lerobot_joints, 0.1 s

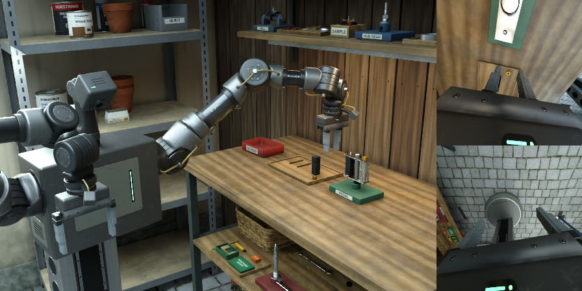R joints 138 28 -94 131 -74 44 -162, 351 -164 155, 0 0 -100, 0 -100 0, 110. L joints -20 135 -29 61 -63 61 -118, 330 768 149, 0 0 -100, -19 -98 0, 34. Torso joints 562. Base. Camera 1298 -552 679, -73 61 -30, 65 76 -4
{"right_j1.pos": 137.8, "right_j2.pos": 28.5, "right_j3.pos": -93.7, "right_j4.pos": 131.3, "right_j5.pos": -74.0, "right_j6.pos": 43.8, "right_j7.pos": -162.0, "right_grip.pos": 100, "left_j1.pos": -20.1, "left_j2.pos": 134.7, "left_j3.pos": -28.5, "left_j4.pos": 60.9, "left_j5.pos": -62.7, "left_j6.pos": 61.4, "left_j7.pos": -117.6, "left_grip.pos": 31, "t1.pos": 562.4, "forward.pos": 0.0, "left.pos": 0.0, "turn_left.pos": 0.0}

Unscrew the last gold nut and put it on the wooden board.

{"right_j1.pos": 137.8, "right_j2.pos": 28.5, "right_j3.pos": -93.7, "right_j4.pos": 131.2, "right_j5.pos": -74.0, "right_j6.pos": 43.8, "right_j7.pos": -162.1, "right_grip.pos": 100, "left_j1.pos": -32.0, "left_j2.pos": 138.3, "left_j3.pos": -28.6, "left_j4.pos": 49.7, "left_j5.pos": -58.2, "left_j6.pos": 73.3, "left_j7.pos": -115.7, "left_grip.pos": 31, "t1.pos": 562.4, "forward.pos": 0.0, "left.pos": 0.0, "turn_left.pos": 0.0}
